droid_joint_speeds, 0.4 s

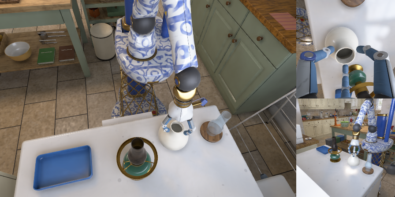R joints -5 24 6 114 -3 32 33, 506 83 100, 16 4 -99, 93 -34 14, 63, tips 0 -40 146, 34 19 147, -34 19 147. Torso joints 560. Base. Camera 767 -110 729, -54 13 -83, 15 99 6

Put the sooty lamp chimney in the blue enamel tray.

[0.07, -0.34, 0.01, -0.15, 0.08, 0.40, -0.07, 0.54, 0.000, 0.000, 0.000, 0.000, 0.000, 0.000, 0.000, 0.000, 0.000, 0.000, 0.000, 0.000, 0.000]
